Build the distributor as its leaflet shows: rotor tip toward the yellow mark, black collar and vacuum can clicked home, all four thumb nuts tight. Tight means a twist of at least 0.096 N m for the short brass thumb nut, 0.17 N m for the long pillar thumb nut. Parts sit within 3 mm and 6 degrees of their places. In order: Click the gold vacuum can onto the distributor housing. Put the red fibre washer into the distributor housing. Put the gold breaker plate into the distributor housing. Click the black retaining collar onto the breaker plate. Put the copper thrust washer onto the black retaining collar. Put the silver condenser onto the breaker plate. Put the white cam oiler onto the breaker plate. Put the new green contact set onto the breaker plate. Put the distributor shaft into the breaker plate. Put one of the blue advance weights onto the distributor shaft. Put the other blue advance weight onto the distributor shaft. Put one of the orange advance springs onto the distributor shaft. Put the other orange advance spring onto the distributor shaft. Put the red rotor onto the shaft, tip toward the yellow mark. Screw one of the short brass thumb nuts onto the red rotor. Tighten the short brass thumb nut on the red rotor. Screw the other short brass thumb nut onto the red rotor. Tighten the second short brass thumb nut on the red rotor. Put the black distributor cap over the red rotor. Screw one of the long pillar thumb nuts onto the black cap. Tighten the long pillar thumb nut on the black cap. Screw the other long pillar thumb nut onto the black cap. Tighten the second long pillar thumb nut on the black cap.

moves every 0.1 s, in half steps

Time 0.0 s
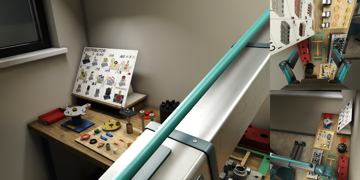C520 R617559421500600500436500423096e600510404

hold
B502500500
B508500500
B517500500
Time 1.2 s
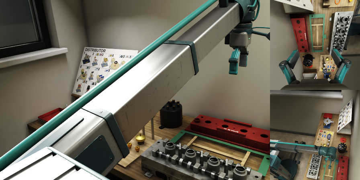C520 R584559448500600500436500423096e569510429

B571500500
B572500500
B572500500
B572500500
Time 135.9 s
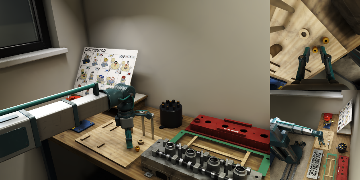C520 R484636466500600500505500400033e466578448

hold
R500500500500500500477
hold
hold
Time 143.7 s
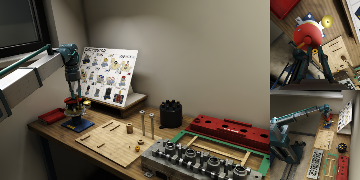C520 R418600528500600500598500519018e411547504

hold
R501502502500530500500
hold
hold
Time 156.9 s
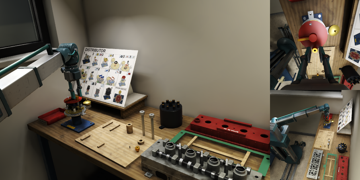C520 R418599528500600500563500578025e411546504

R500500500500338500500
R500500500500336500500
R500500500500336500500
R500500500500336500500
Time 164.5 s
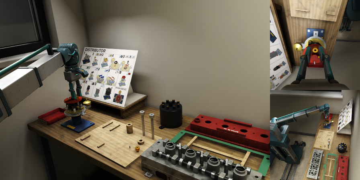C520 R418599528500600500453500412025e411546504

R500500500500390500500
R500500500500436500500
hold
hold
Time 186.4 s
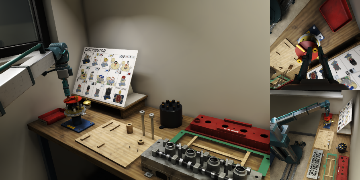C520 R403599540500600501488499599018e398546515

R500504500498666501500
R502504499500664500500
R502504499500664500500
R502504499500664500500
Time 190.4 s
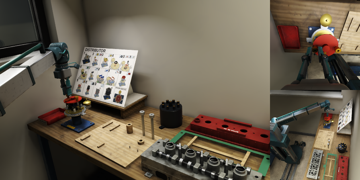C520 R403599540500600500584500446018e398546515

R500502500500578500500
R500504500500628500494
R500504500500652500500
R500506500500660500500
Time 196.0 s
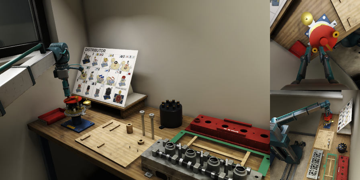C520 R403599539500600500529500404025e398546515

R500500500500344500489
R500500500500380500500
hold
R500502500500508500500
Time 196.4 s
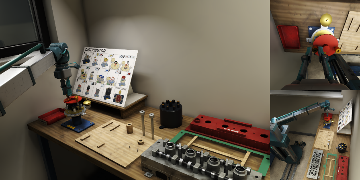C520 R403599539500600500584500446019e398546515

R500502500500578500500
R500504500500628500500
R500504500500652500493
R500506500500660500504
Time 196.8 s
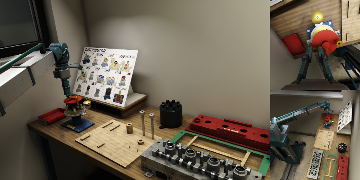C520 R403599539500600500547500412018e398546515

R500506500500664500500
R500506500500664500500
R502506499500666500500
R502506499500666500500
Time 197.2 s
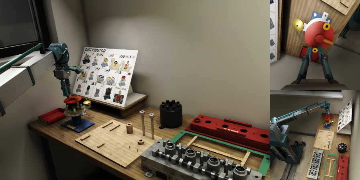C520 R403599540500600500463500407018e398546515

R502506499500666500500
R502506499498664501500
R502506499498664501500
R502506499498664501500
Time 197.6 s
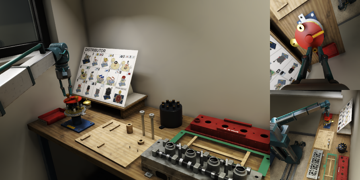C520 R403599540500600501405500470018e398546515

R502506499498666501500
R500506497498666501500
R500506497498666501500
R499506498498666501500
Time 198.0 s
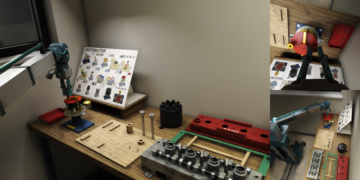C520 R403599540500600501416500554018e398546515

R500504500500664500500
R500504500500664500500
R500504500500664500500
R500504500498666501500
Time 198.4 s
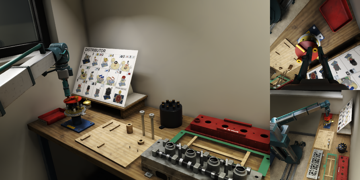C520 R403599540500600501488499599018e398546515

R500504500498666501500
R500504500498666501500
R500504500500664500500
R500504500500664500500
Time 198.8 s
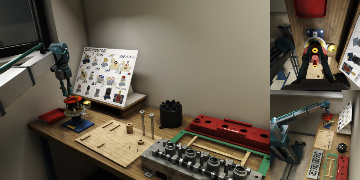C520 R403599540500600500569500572018e398546515

R500504500500656500500
R500504500498616501500
R500504500498570501500
hold
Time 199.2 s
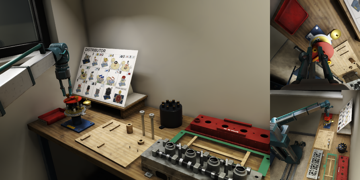C520 R403599540500600500599500512018e398546515

hold
hold
hold
R500502500500452500510
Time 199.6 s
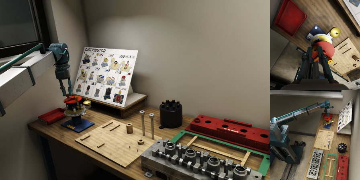C520 R403599540500600500600500507018e398546515

R500500500500406500507
R500500500500366500500
R500500500500350500500
R500498500500346500500
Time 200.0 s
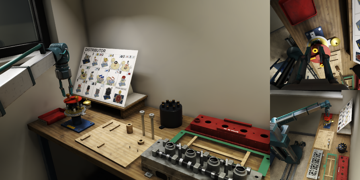C520 R403600540500600500580500560025e398546515

R500498500500344500500
R500500500500344500500
R500500500500342500500
R500500500500342500500
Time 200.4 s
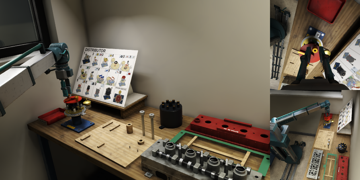C520 R403599540500600500510500600025e398546515

R500500500500342500500
R500500500500344500500
R500500500500344500500
R500500500500344500500
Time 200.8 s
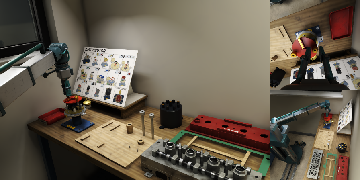C520 R403599540500600500432500574025e398546515

R500500500500342500500
R500500500500342500500
R500500500500342500500
R500500500500344500500
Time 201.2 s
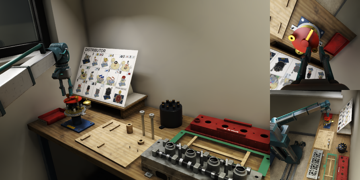C520 R403599540500600500400500498025e398546515

R500500500500344500500
R500500500500344500500
R500500500500342500500
R500500500500342500500
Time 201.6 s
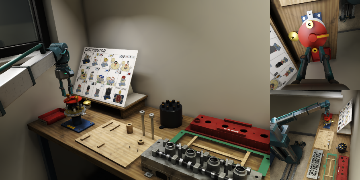C520 R403599540500600500434500425025e398546515

R500500500500350500489
R500500500500390500500
R500500500502436499500
hold
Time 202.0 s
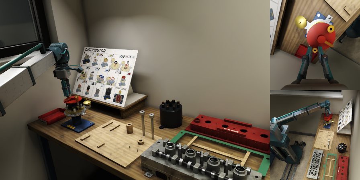C520 R403599540500600500494500400018e398546516

hold
R500500500500498500494
R500500500500506500500
R500502500500546500500
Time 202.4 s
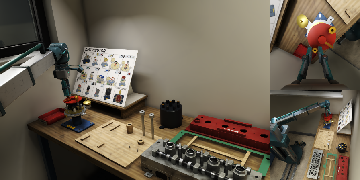C520 R403599539500600500497500400018e398546515

R500504500500592500500
R500504500500628500500
R500506500500646500500
R502506499500654500500
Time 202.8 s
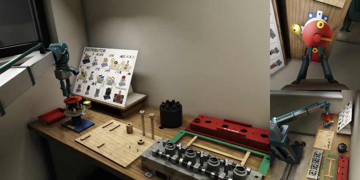C520 R403599540500600500445500416018e398546515

R502508499500656500500
R502508499500658500500
R502508499500658500500
R502506499498658501500
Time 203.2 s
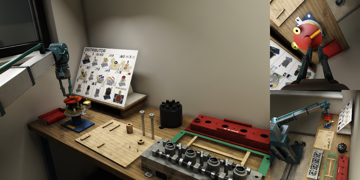C520 R403599540500600500401500485018e398546515

R502506499498658501500
R502506499498658501500
R502506499500658500500
R502506499500658500500
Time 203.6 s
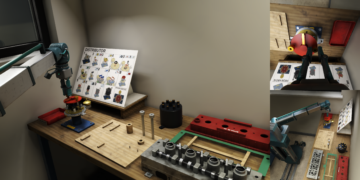C520 R403599540500600500423500564018e398546515

R502506499500658500500
R500506500500656500500
R500506500500656500500
R500506500500658500500
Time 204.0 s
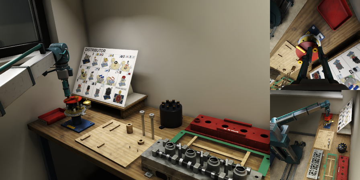C520 R403599540500600501495499600018e398546515

R499506498498658501500
R499506498498658501500
R499506496498658501500
R499504496498658501500
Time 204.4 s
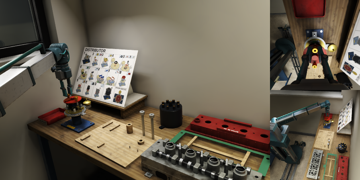C520 R403600540500600500571500570018e398547515

R500504497500650500500
R497502497500612500500
R499502498500568500500
hold
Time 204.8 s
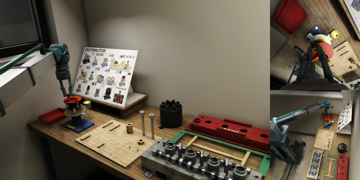C520 R403600540500600500599499512018e398547515

hold
hold
hold
R497502497498492501500
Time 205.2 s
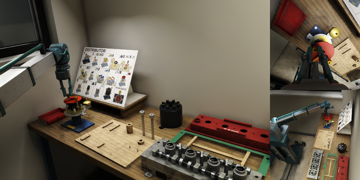C520 R403600540500600500600500507018e398547515

R497500497498486501500
R497500497500486500500
R497500497500490500500
hold
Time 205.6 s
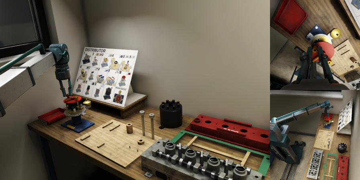C520 R403600539500600500599500513018e398547515

hold
hold
R500500500500500500510
R500500500500500500508
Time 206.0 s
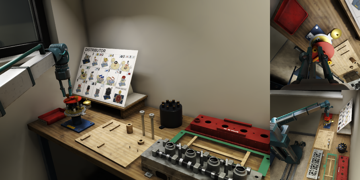C520 R403600539500600500599500514018e398547515

hold
hold
hold
hold
R503484500
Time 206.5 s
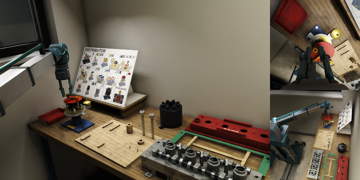C520 R403600539500600500599500514026e398547515

R511468498
R547454493
R584452487
R620462482
